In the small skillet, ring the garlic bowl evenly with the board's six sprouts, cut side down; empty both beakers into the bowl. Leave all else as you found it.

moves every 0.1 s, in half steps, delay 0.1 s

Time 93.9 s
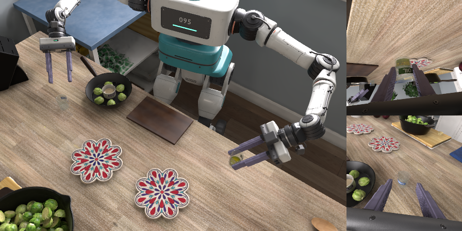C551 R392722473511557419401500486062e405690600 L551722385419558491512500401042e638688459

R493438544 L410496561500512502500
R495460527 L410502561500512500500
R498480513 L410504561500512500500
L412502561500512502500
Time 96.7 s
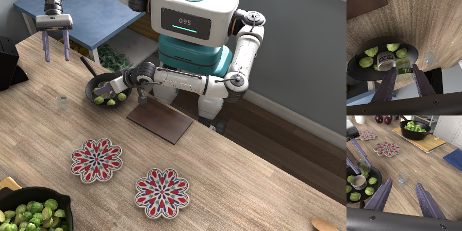C551 R390707484512558419401500486062e409693604 L434727465432566531440475424042e554691437

L502502500
hold
hold
hold
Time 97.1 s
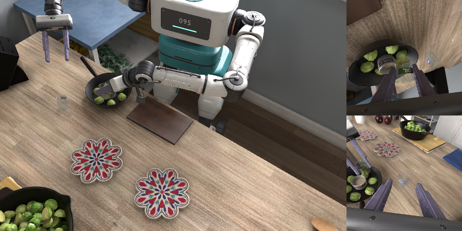C551 R390707484512558419401500486062e409693604 L434728465433568530438470428042e554690437

hold
hold
hold
hold
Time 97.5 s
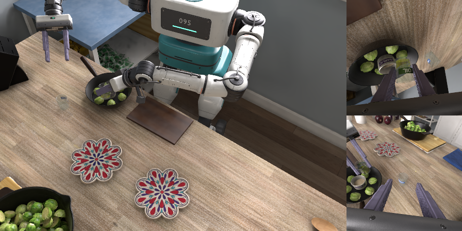C551 R390707484512558419401500486062e409693604 L434728465433568530438470427042e554690437

L498500500494506501500
L496502499488512500500
L494504499478522500500
L494504499467530500500
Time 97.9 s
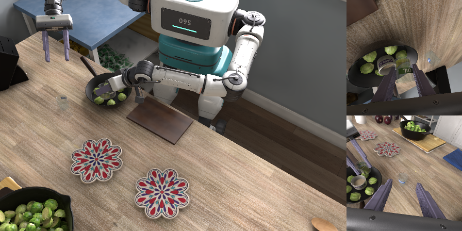C551 R390707484512558419401500486062e409693604 L434728465434569530435467432042e553690437

L492502500462536502500e473474509
L492502502462538502500e467468511
L490500502462540502500e468474513
L490500502464542501500
